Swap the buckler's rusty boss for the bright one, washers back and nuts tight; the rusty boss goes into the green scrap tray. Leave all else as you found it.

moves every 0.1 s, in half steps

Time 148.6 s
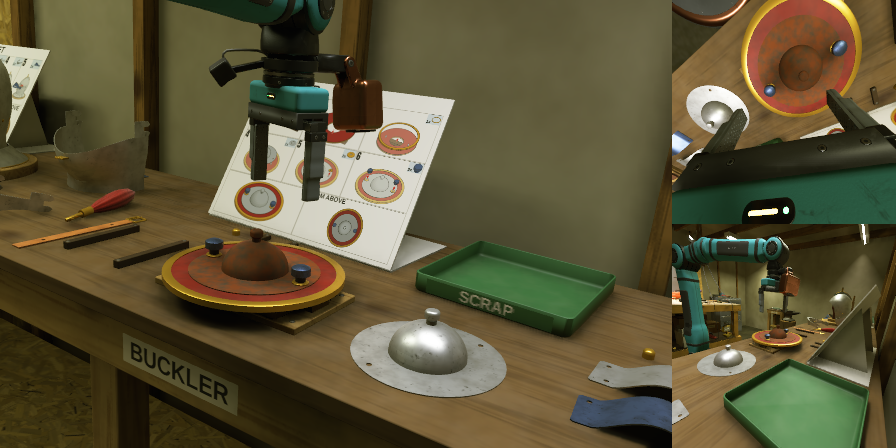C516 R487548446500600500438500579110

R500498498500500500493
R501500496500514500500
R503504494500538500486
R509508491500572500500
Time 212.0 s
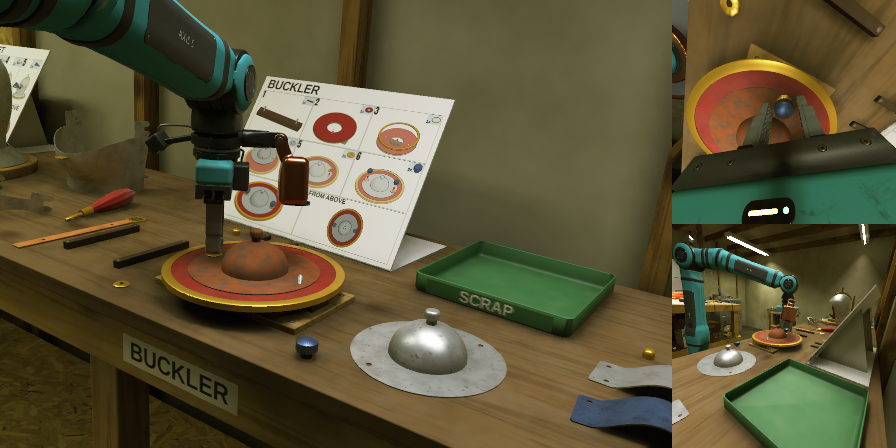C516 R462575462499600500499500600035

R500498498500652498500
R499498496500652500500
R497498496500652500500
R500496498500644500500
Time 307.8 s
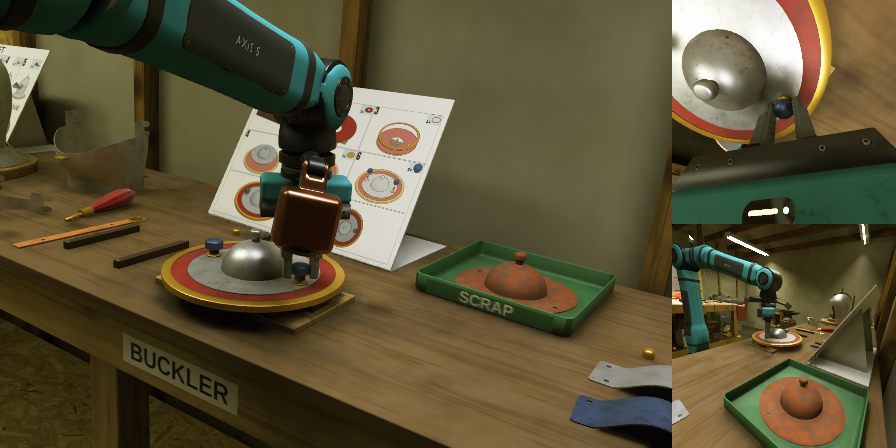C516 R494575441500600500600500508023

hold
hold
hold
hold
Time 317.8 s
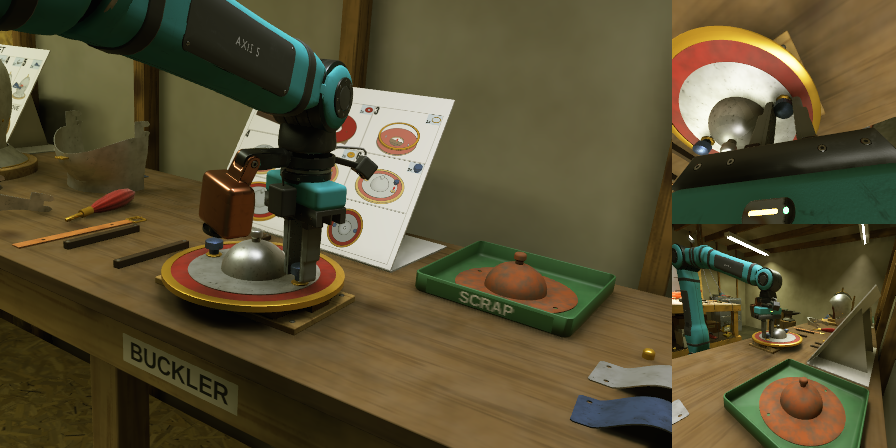C516 R494575441500600500564500423023

R500498498500546500500
R500498498500592500500
R500498498500630500500
R500498498500646500500
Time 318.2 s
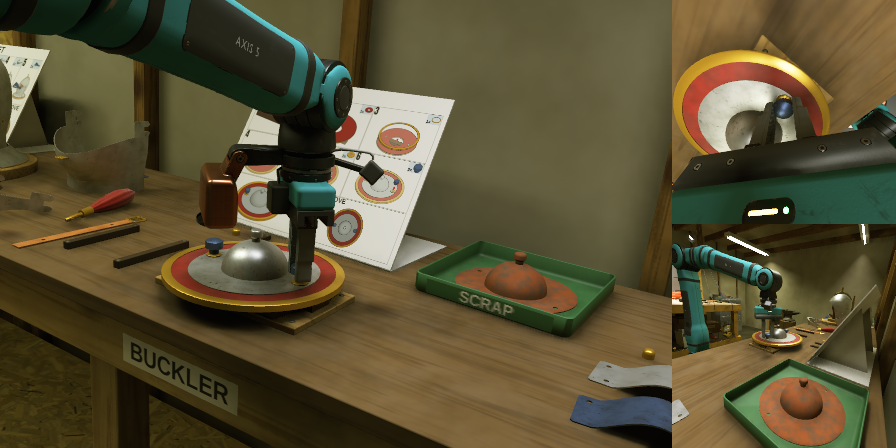C516 R494575441500600500521500402023

R500498498500650500500
R500498498500652500500
R499498496500652500500
R499498496500652500500
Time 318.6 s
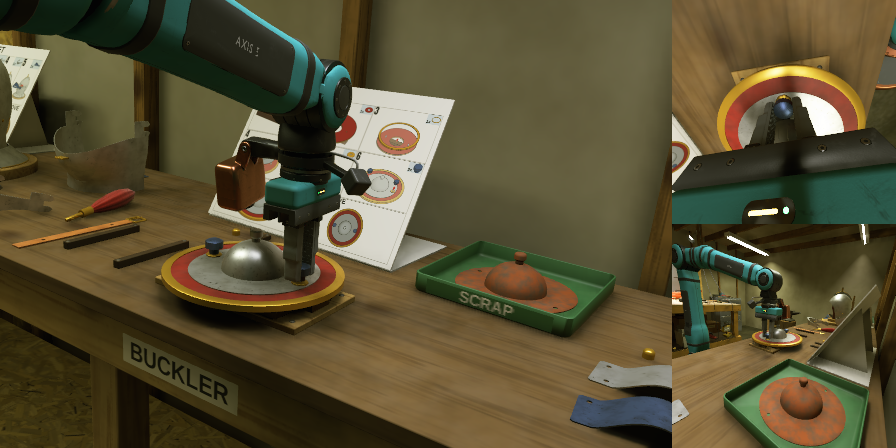C516 R494575441500600500442500418023

R499498496500652500500
R499498496500652500500
R499498496500654502500
R499496496500654502500
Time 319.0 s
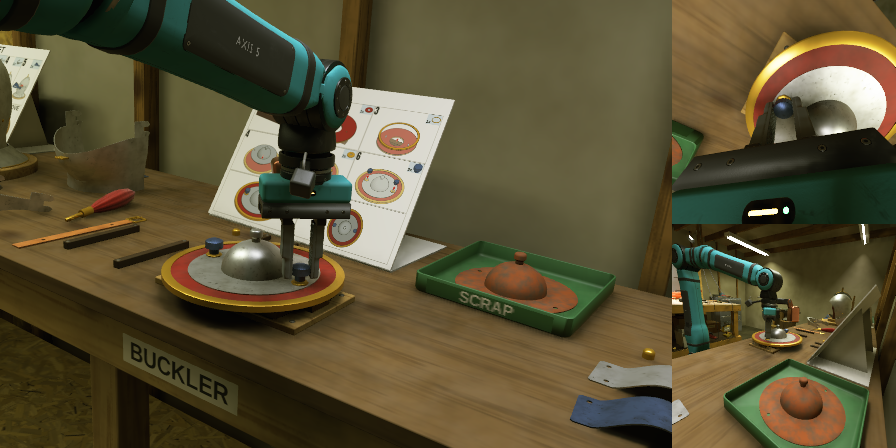C516 R494575441500600500401500488023

R497496496500654502500
R497496494500652500500
R497496494500652500500
R497496496500652502500
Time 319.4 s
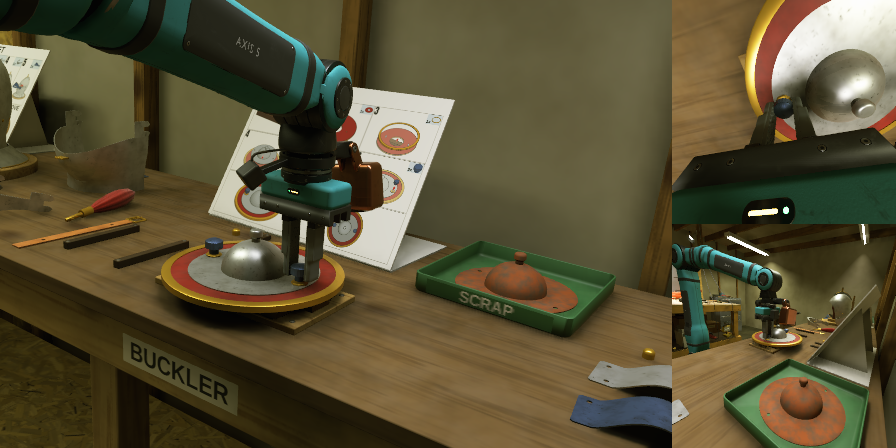C516 R494575441501600501425500566023

R497496496498652502500
R495496497498652502500
R495496497498654502500
R495496497500654502500
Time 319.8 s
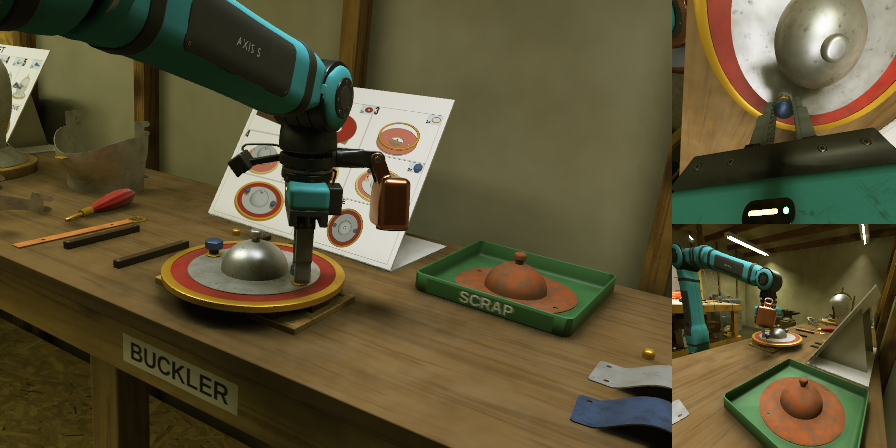C516 R494575441500600500488500599023

R495496497500654502500
R496496499500652502500
R496496499498652502500
R496496499498652502500
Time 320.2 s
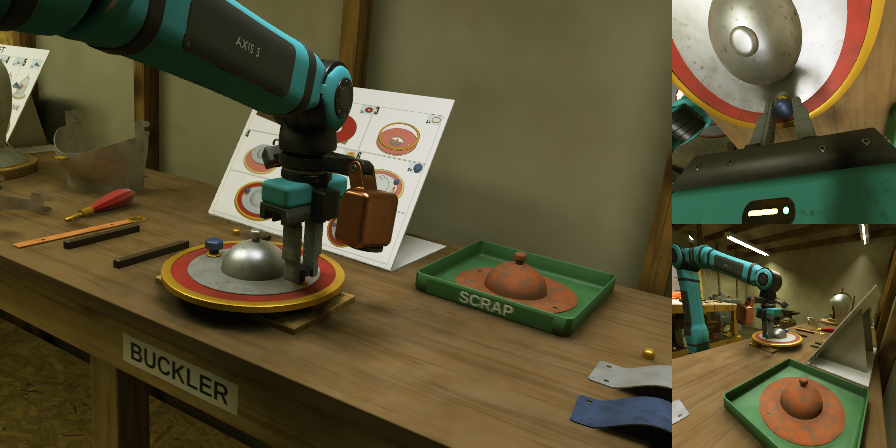C516 R494575441500600500573500568023

R496496499500652502500
R496496501500644500500
R496496501500606500500
R498496500500562500500
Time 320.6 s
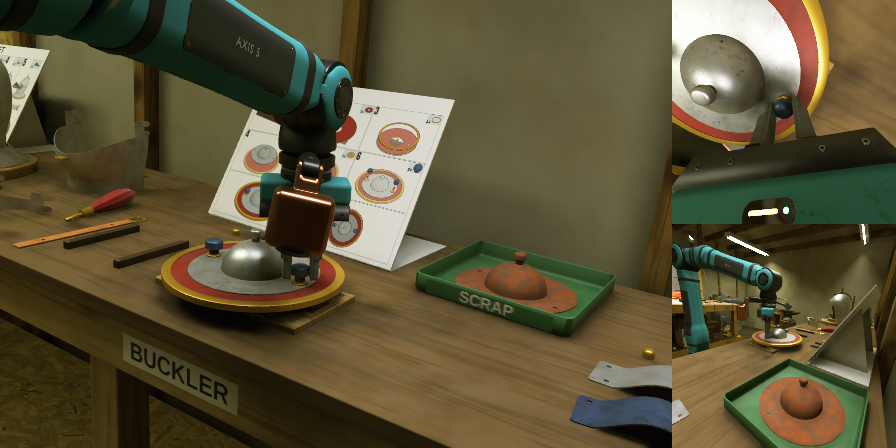C516 R494576441500600500600500503023

hold
hold
hold
hold
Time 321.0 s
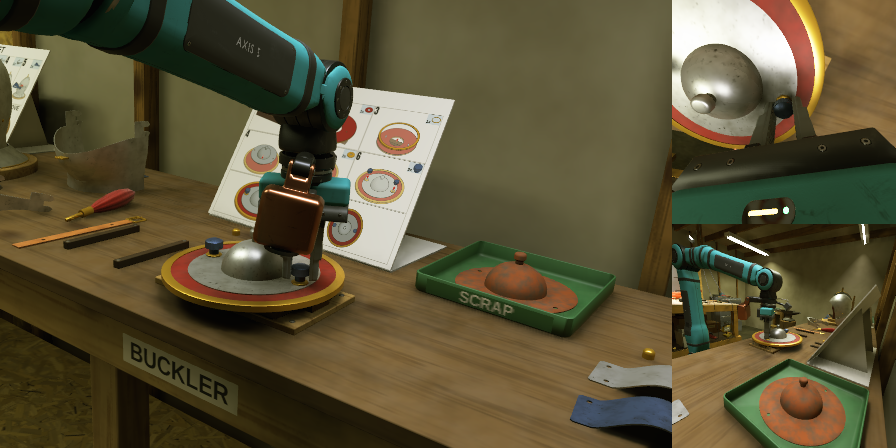C516 R494576441500600500600500496023

R498496500500498500512
R498496500500490500500
R498496500500450500500
R498498498500406500500
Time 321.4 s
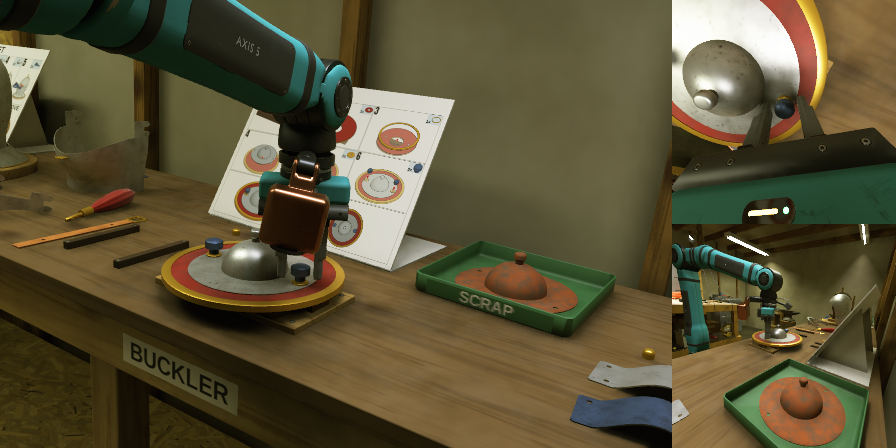C516 R494575441500600499600500509035

R500498498500372500500
R499498496500356500500
R500498498500350500500
R498498498502348500500
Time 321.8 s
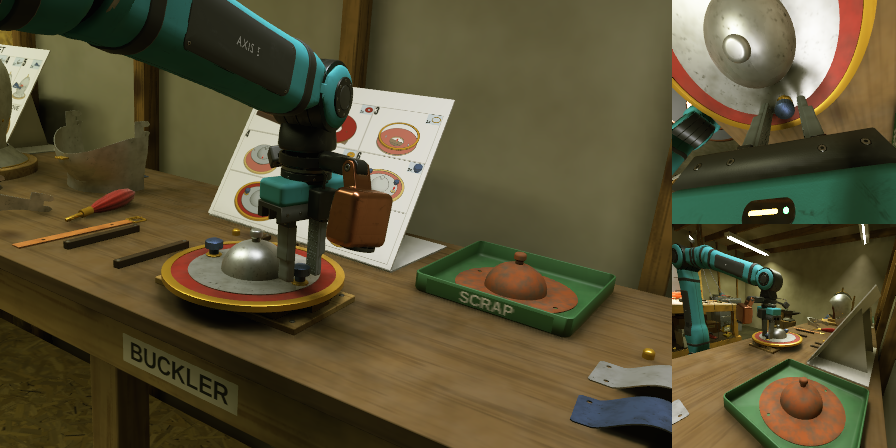C516 R494575441500600499573501569035

R498498498502348500500
R498498498502348500500
R500498498500350500500
R500498498500350500500
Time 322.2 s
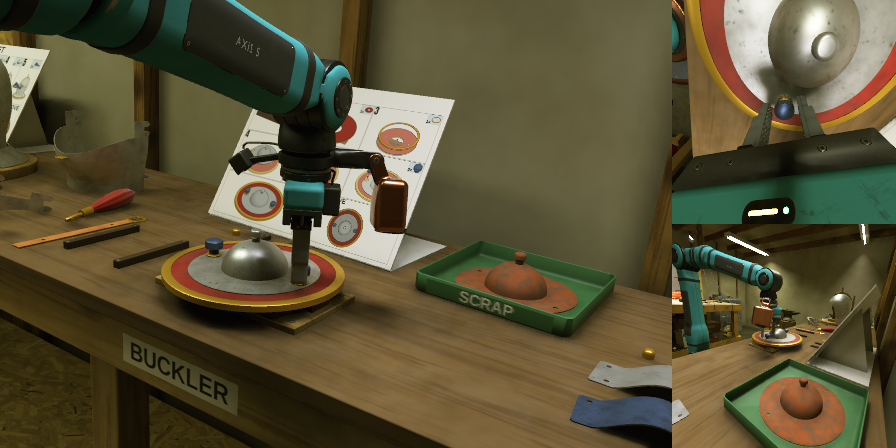C516 R494575441500600500488500599035

R500498498500348500500
R500496498500348500500
R500496498502348500500
R500498498502348500500
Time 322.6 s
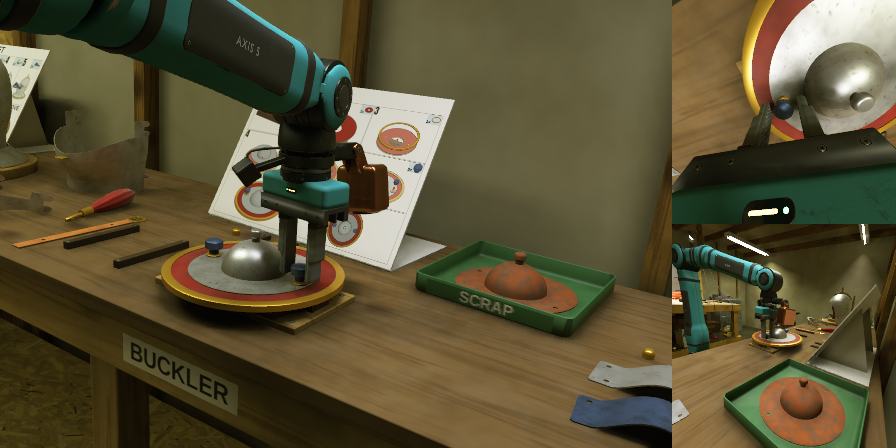C516 R494575441500600500419500558035

R499498496500348502500
R499498496500348500500
R500498498500350500500
R500498498500350500500
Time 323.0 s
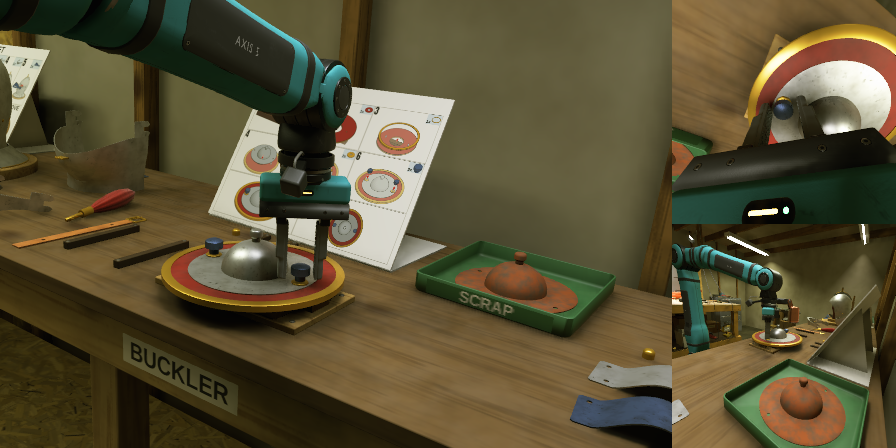C516 R494575441500600500402500479035

R500498498500350502500
R500498498500348502500
R500498498500348502500
R500498498500348500500
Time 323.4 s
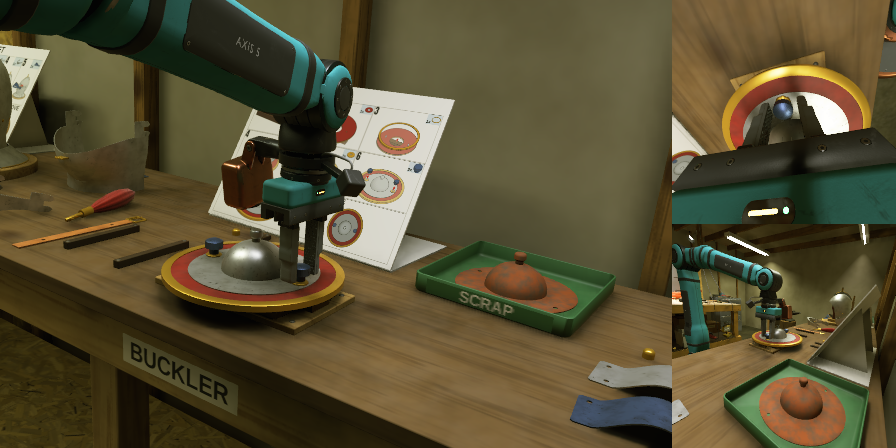C516 R494575441500600500450500414035

R500498498500348500500
R498496498500348500500
R498496498500348500500
R500496498500356500500
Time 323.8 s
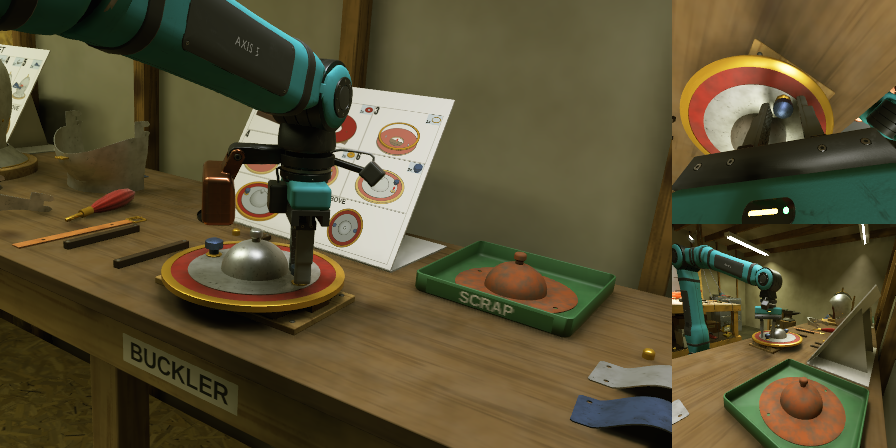C516 R494575441500600500530500405035

R500498498500390500500
R500498498500432500465
hold
R500498498500498500500
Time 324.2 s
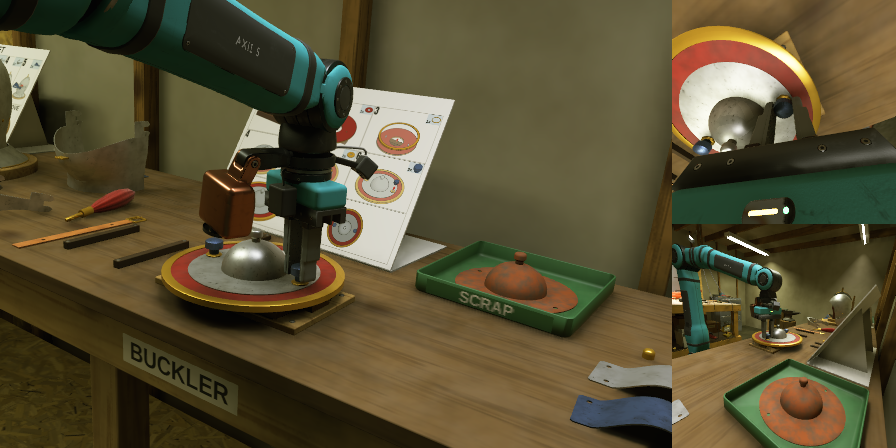C516 R494575441500600500564500423023

R500498498500546500500
R500498498500592500500
R500498498500630500500
R500498498500646500500
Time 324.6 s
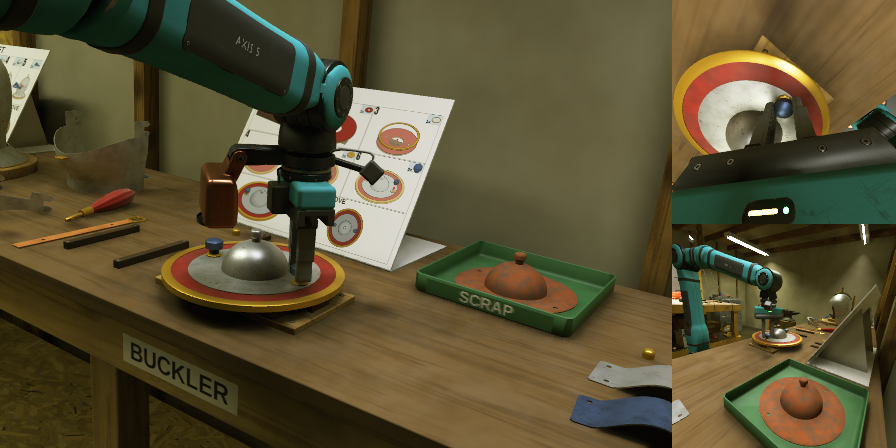C516 R494575441500600500521500402023

R500498498500650500500
R500498498500652500500
R499498496500652500500
R499498496500652500500
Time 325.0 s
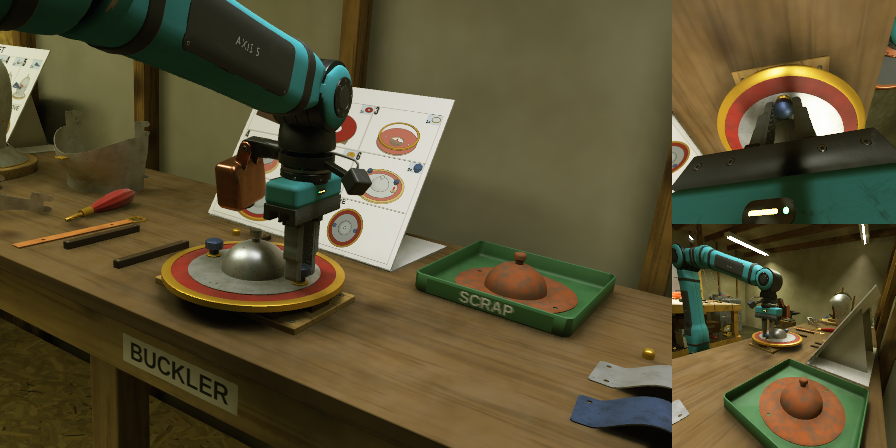C516 R494575441500600500451500413023

R499498496500652500500
R499498496500652500500
R499498496500654500500
R497498496500654500500
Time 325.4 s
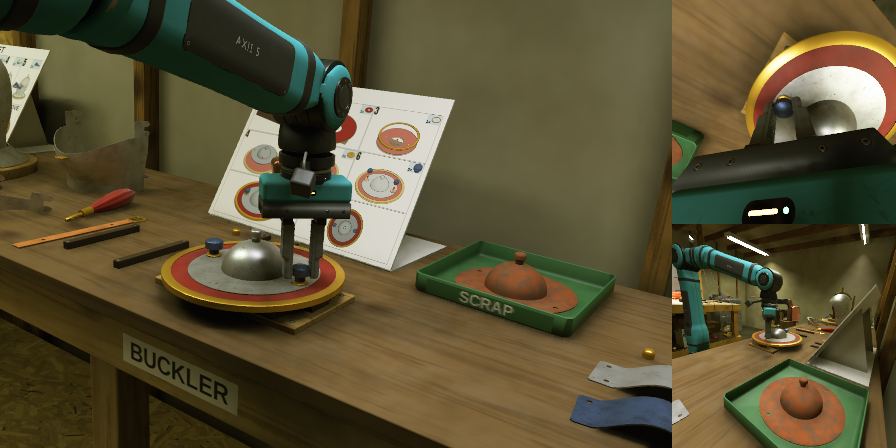C516 R494575441500600500401500488023

R497498496500654502500
R497498496500652502500
R497498496500652502500
R497498496500652502500
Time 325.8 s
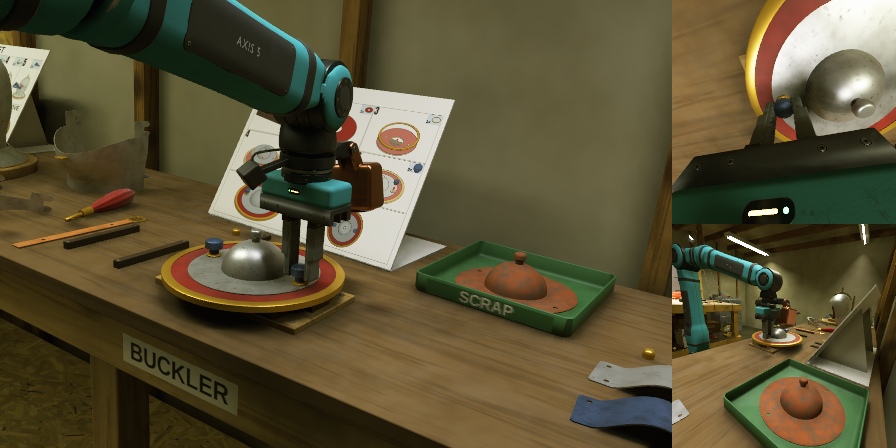C516 R494575441500600500418500557023

R497498496500652502500
R495498497500652502500
R495498497500652502500
R495498497500654502500
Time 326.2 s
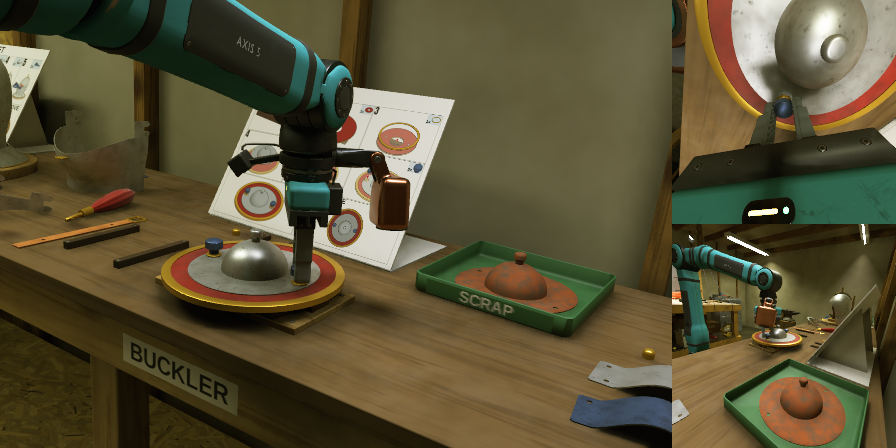C516 R494575441500600500498500600023

R496498499500654502500
R496498499500654502500
R496496499500652502500
R496496499500652502500
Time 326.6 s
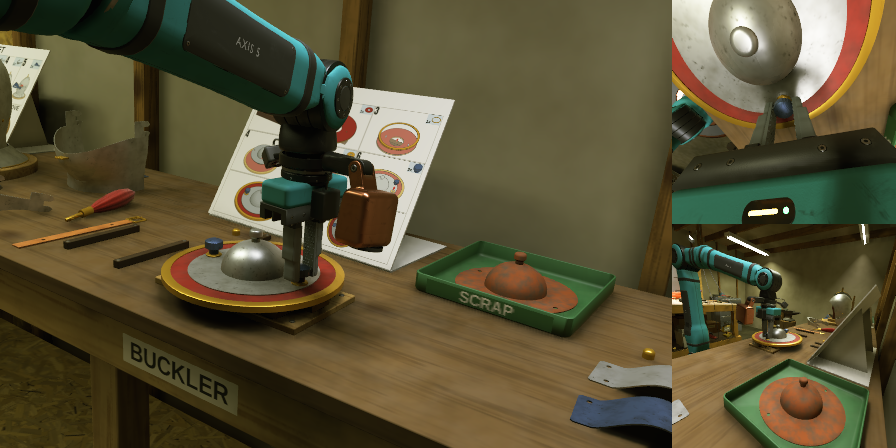C516 R494575441500600500573500568023

R496496499500652502500
R496496501500646500500
R498496500500606500500
R498496500500562500500
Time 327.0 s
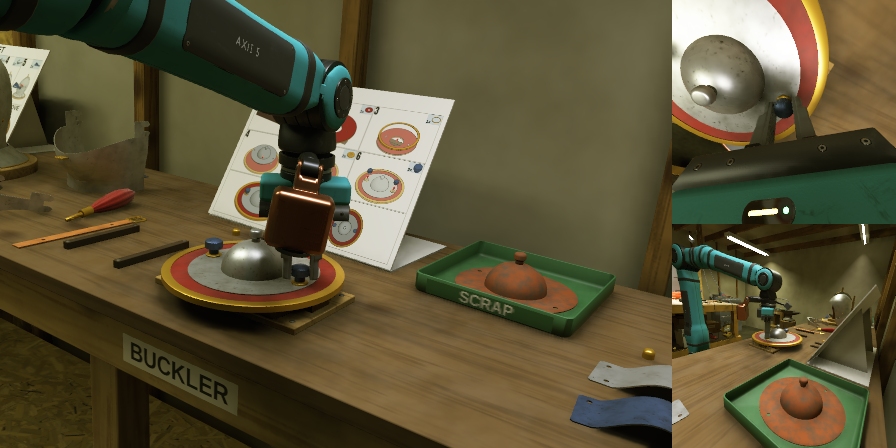C516 R494575441500600500600500503023

hold
hold
hold
hold
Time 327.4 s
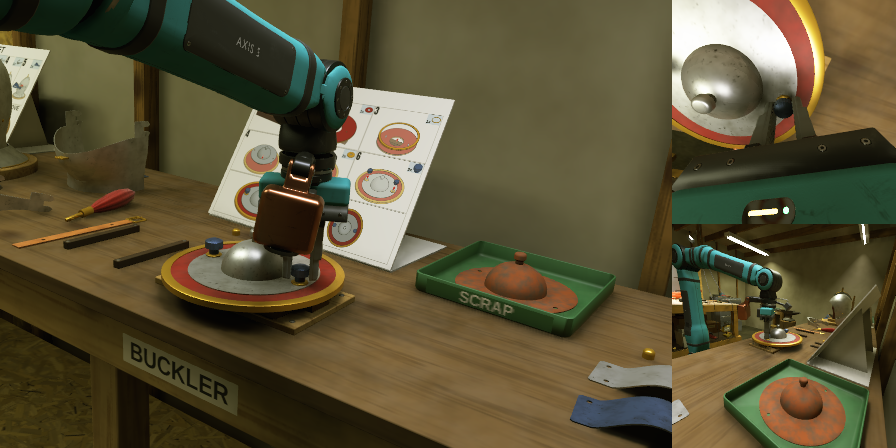C516 R494575441500600500600500496023

R498496500500498500512
R498496500500488500500
R498496498500450500500
R498498498500406500500
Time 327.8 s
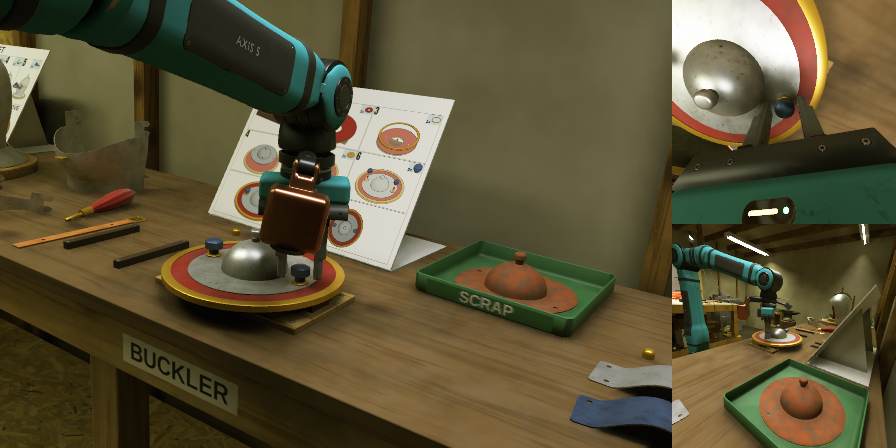C516 R494575441500600500600500509035

R500498498500372500500
R500498498500356500500
R500498498500350500500
R500498498502350500500
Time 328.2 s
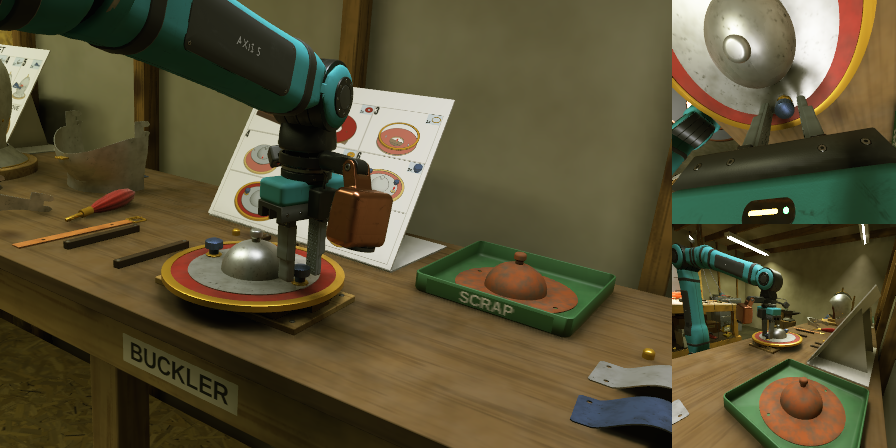C516 R494575441500600499565501576035

R498498498502348500500
R498498498502348500500
R498498498500348500500
R500498498500348500500
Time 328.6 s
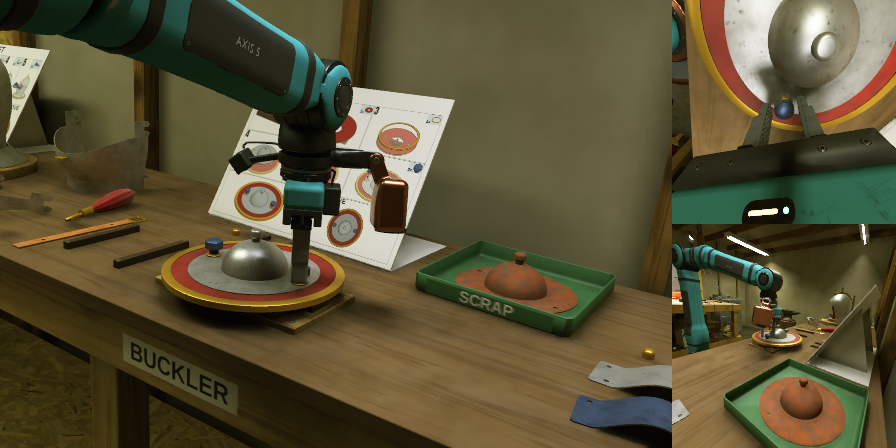C516 R494575441500600500488500599035

R500498498500350500500
R500498498502350500500
R499498496502348500500
R499498496502348500500
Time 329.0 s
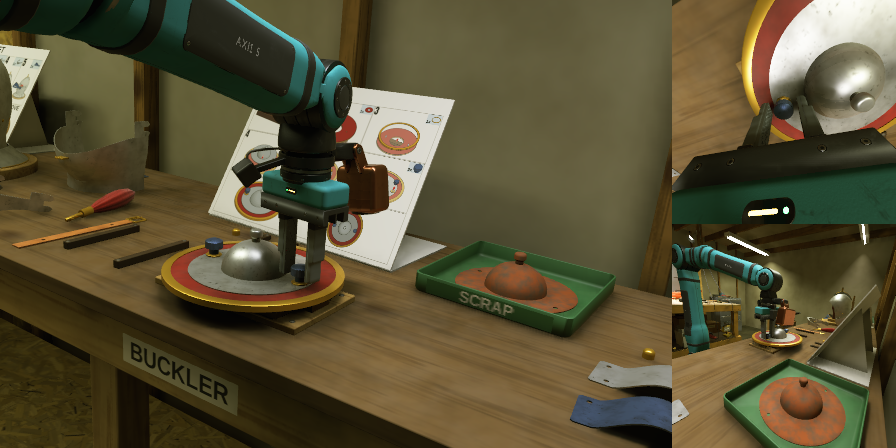C516 R494575441500600500425500566035

R500498498500348500500
R500496498500348500500
R500496498500348500500
R500498498500348502500
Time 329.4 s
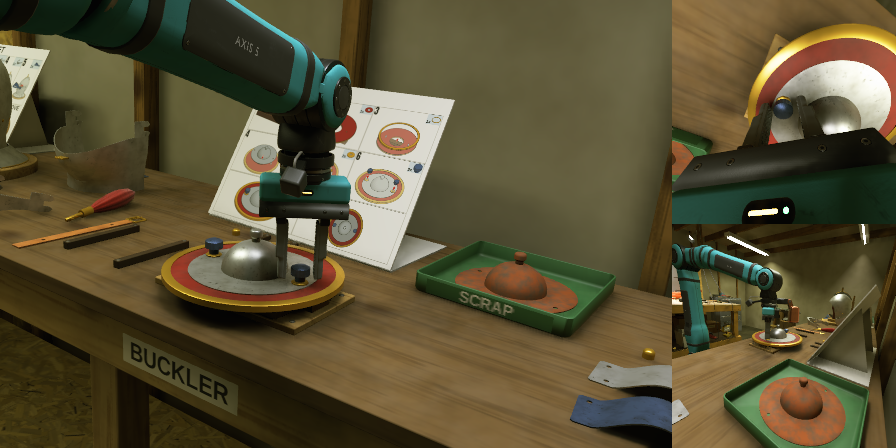C516 R494575441500600500402500479035

R500498498500350502500
R500498498500350502500
R500498498500348500500
R500498498500348500500
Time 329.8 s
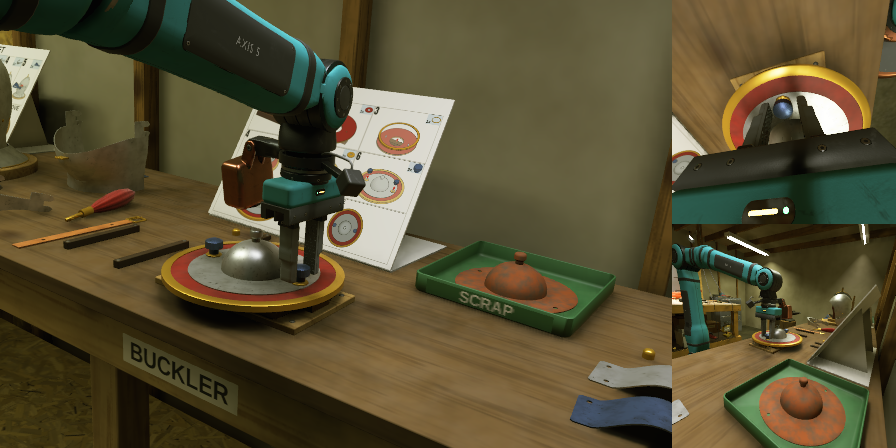C516 R494575441500600500450500414035

R500498498500348500500
R500498498500348500500
R500498498500348500500
R498498498500356500500
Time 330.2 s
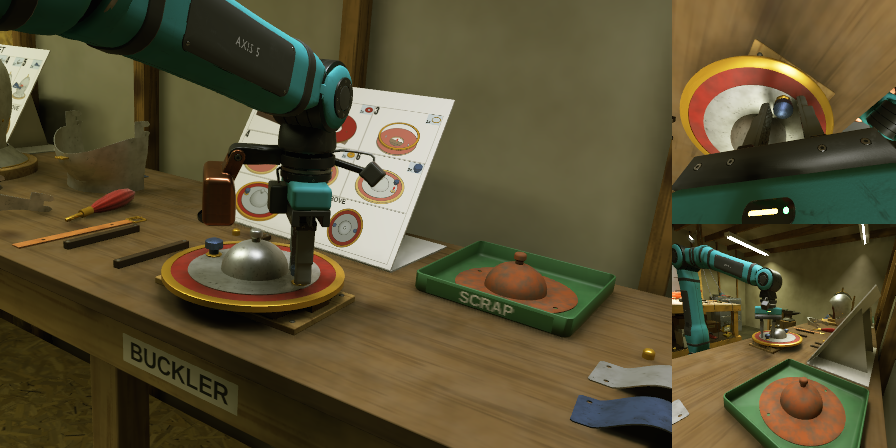C516 R494575441500600500520500402035

R498498498500392500500
R498498498500432500465
hold
R500496498500498500500
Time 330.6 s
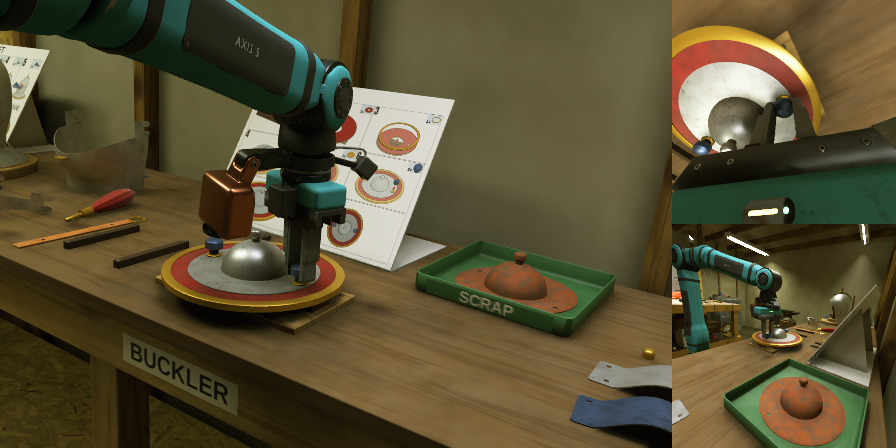C516 R494575441500600500564500423023

R500496498500546500500
R500496498500592500500
R500496498500628500500
R500496498500646500500
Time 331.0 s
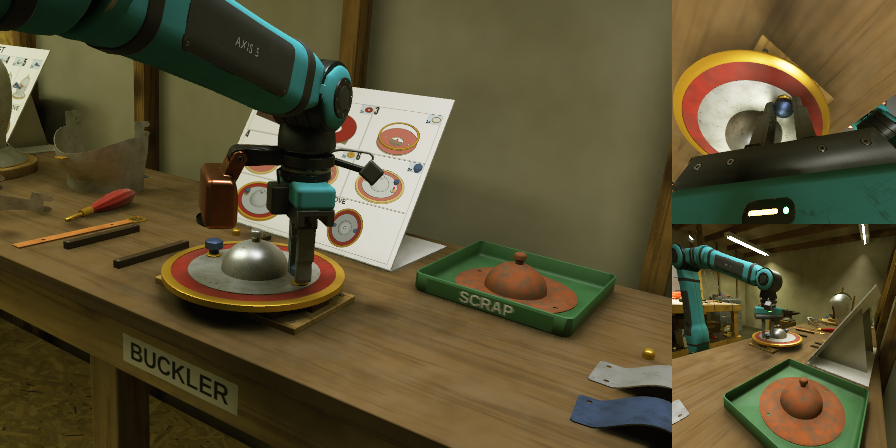C516 R494575441500600500522500402023

R500496498500650500500
R500496498500652500500
R499496496500652500500
R499496496500654500500
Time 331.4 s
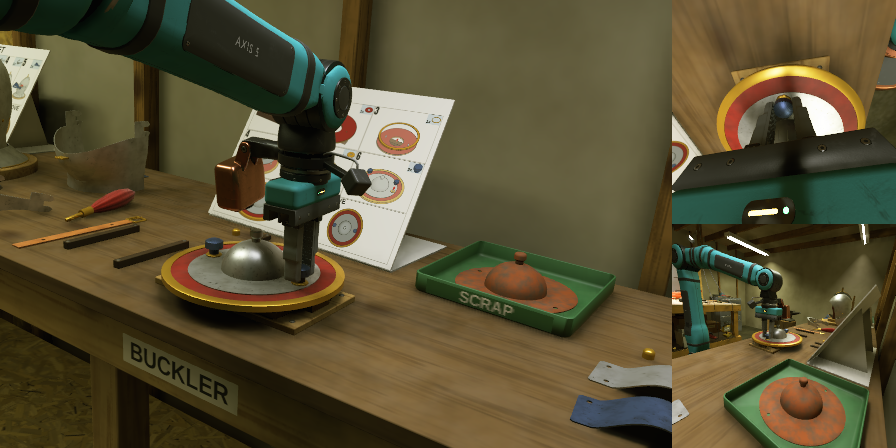C516 R494575441500600500443500418023

R499496496500654500500
R499496496500654500500
R499496496500652500500
R499496496500652502500
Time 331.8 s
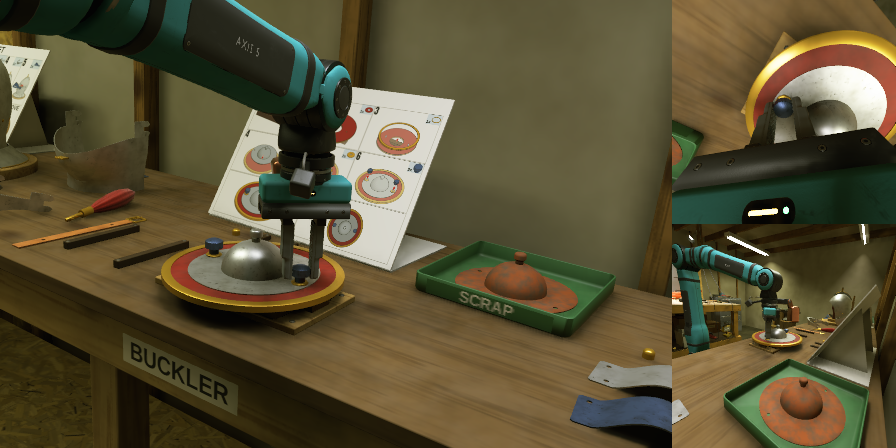C516 R494575441500600500401500488023

R499496494500652502500
R497496494500654502500
R497496494500654500500
R497496496498654502500
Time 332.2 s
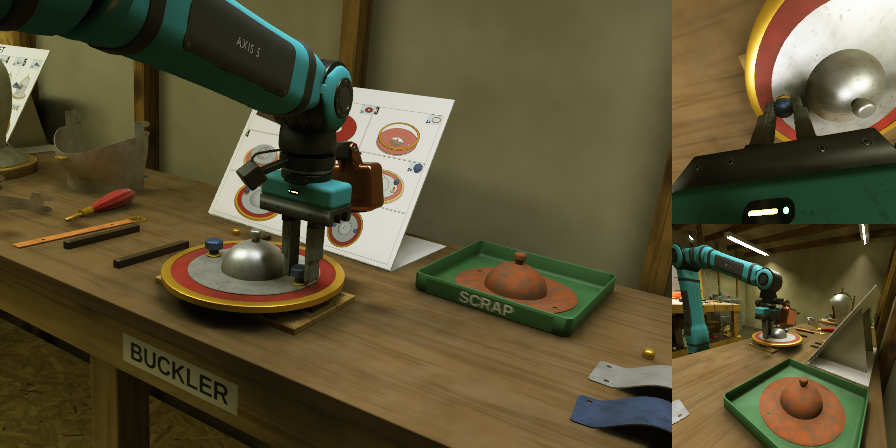C516 R494575441500600500418500557023

R497496496498652502500
R495496497498652502500
R495496497500652500500
R495496497500654500500
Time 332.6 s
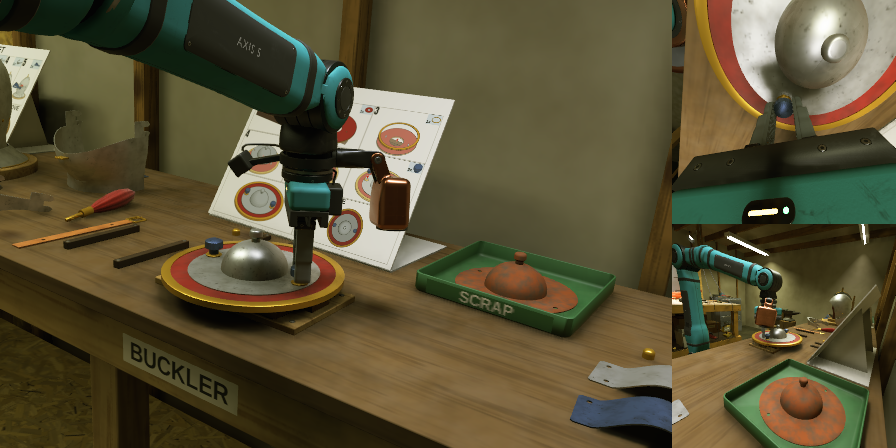C516 R494576441500600500497500600023

R495496497500654500500
R496496499498654502500
R498496498500654502500
R500496498500656502500
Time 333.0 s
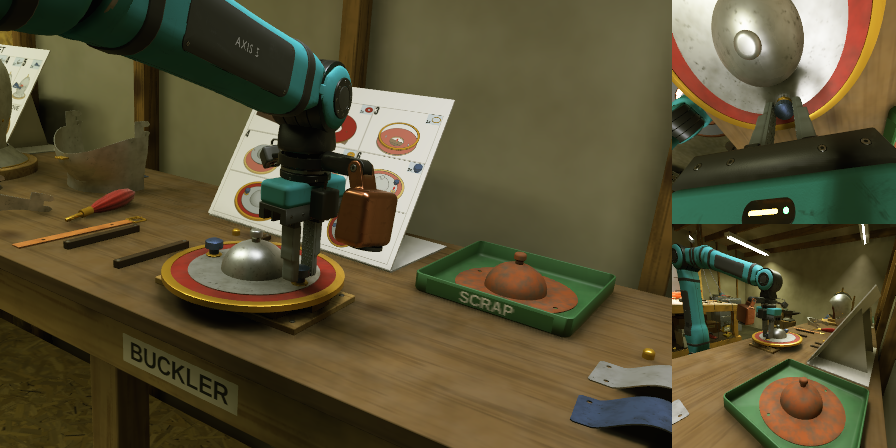C516 R494575441500600500572500569024

R499496496500656500500
R499496496498648500500
R497498496498608502500
R497498496498564502500
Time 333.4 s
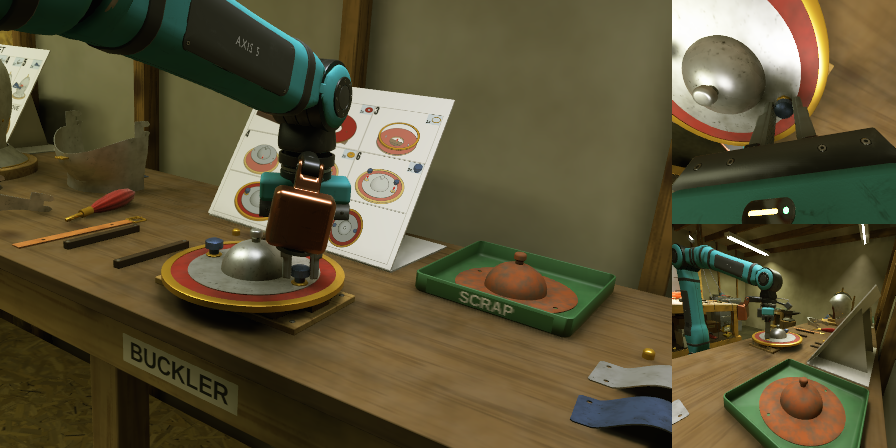C516 R494575441500600500600500504024

hold
hold
hold
hold
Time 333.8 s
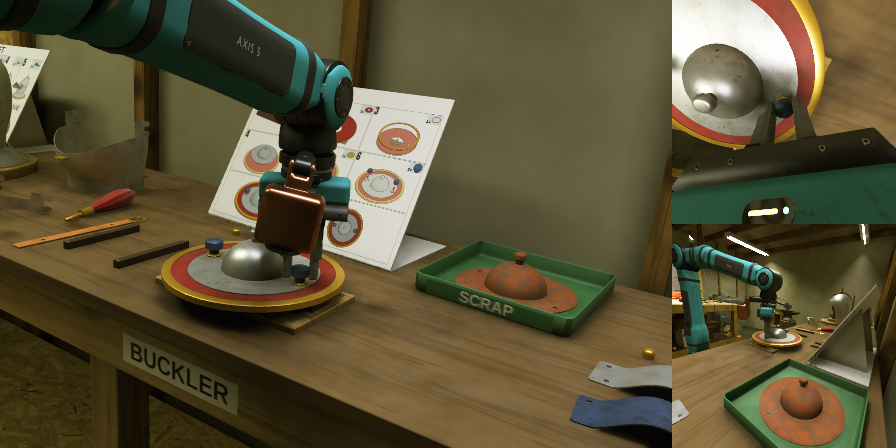C516 R494575441500600500600500497023

R498498498500502500512
hold
hold
hold
R500494498500498500500
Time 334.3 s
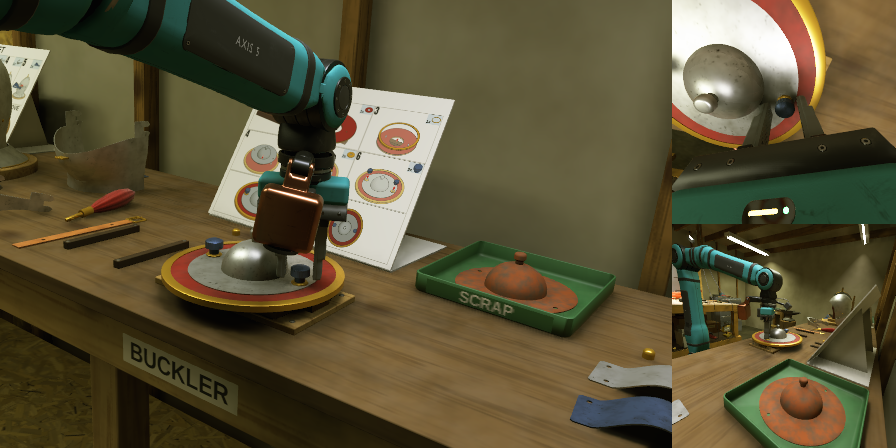C516 R494575441500600500600500497035

R500476498500488500500
R499454496500474500500
R497428492500442500500
R496410488498412500500
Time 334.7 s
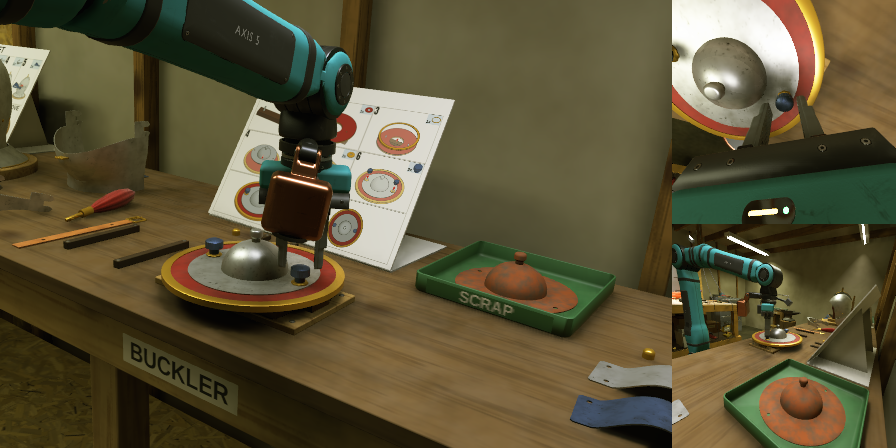C516 R494572441500600499600500504035

R494406483496388499500
R491414479494376497500
R490426473493372493500
R488436469493370491500
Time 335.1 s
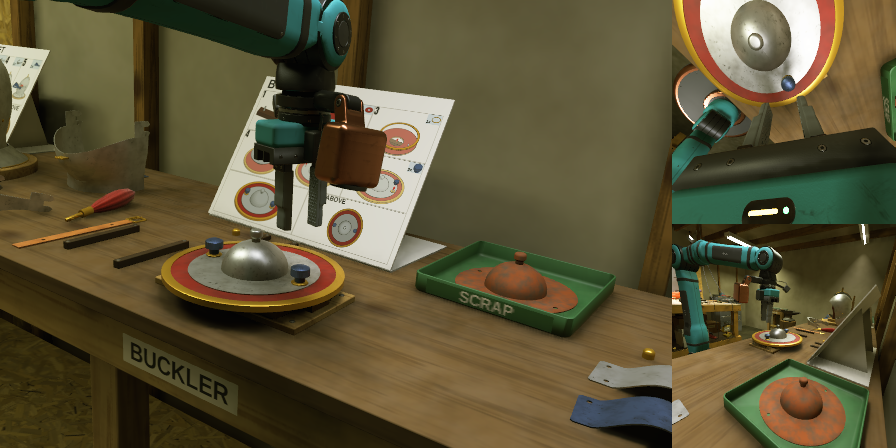C516 R493556438502600497575500566035

R487446465494370489500
R485452462494370487500
R484458460498370484500
R484462460499370482500
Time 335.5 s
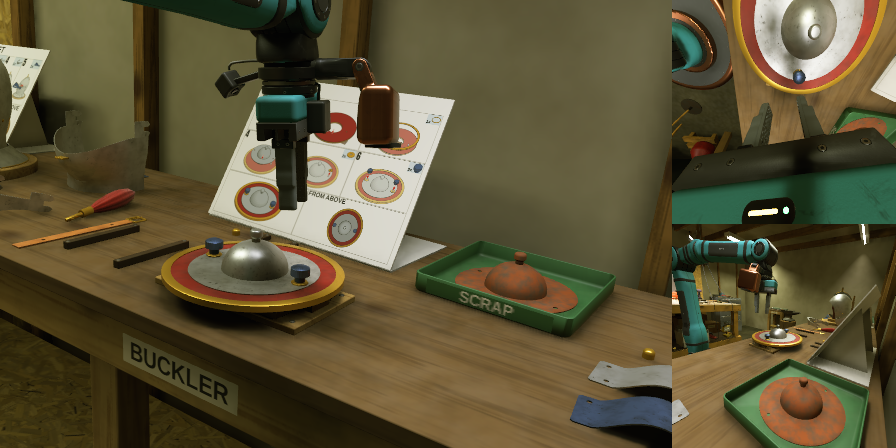C516 R491549433510599499513500599035

R480466458503370481500
R478470457507372481500
R475476453510374482500
R475480453514378484500
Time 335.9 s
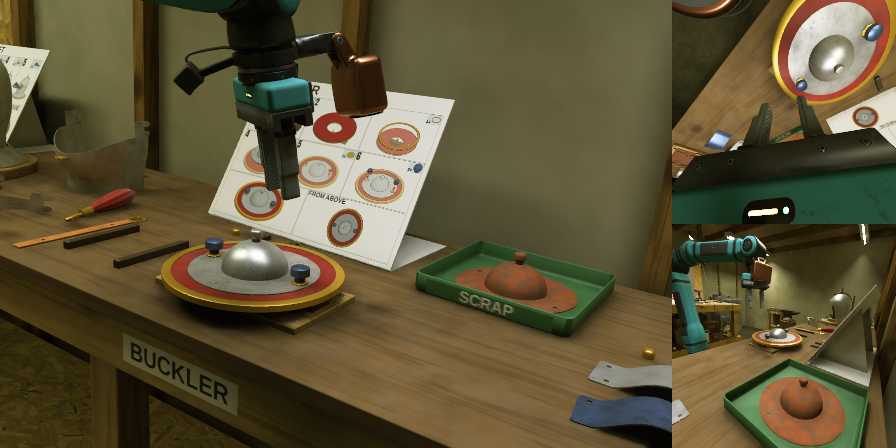C516 R488544427517598509453500588035

R476486459514396486500
R479490469513418490500
R485494482509448493500
hold
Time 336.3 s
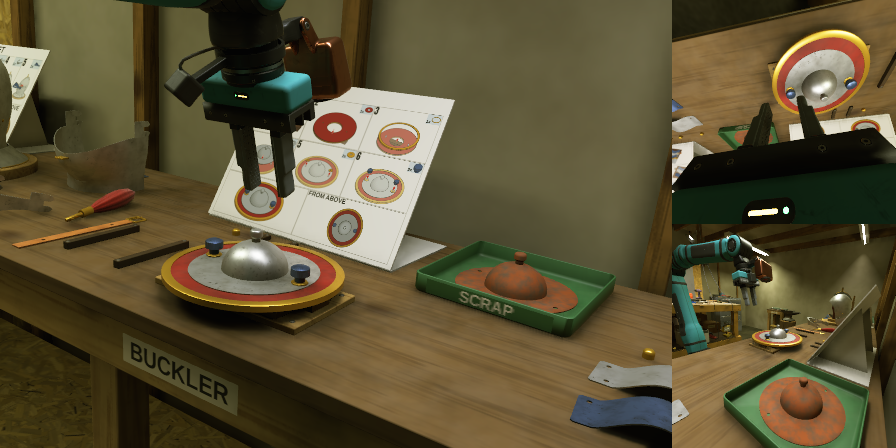C516 R485542421514596525413500550035

hold
hold
hold
hold
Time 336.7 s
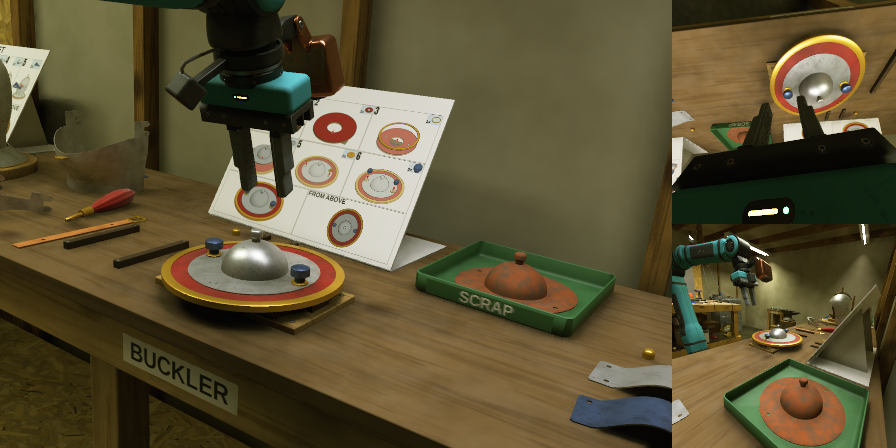C516 R484542421513595527410500543035

hold
hold
hold
hold
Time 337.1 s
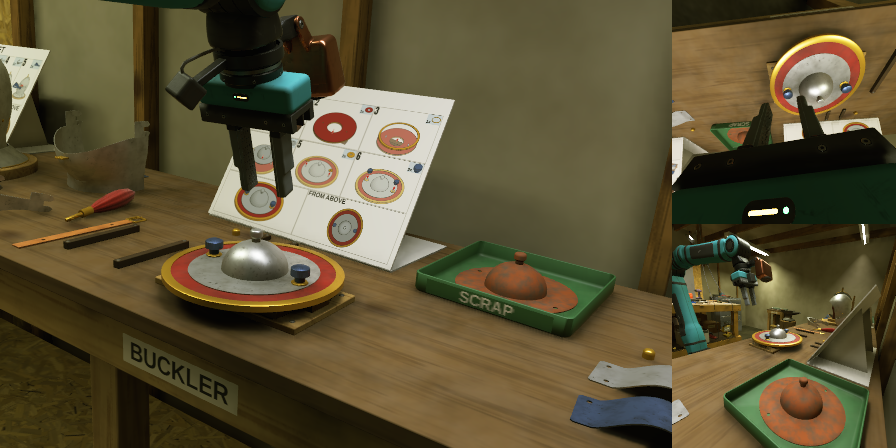C516 R484542421513595527410500543035

hold
hold
hold
hold
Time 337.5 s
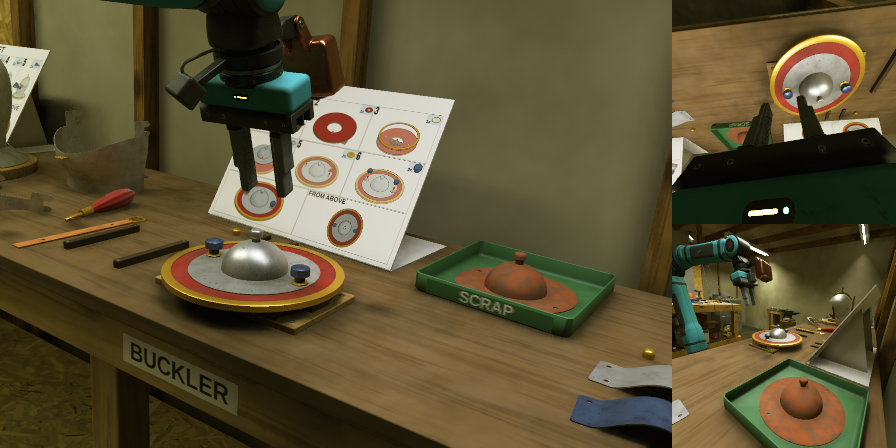C516 R484542421513595527410500543035

done
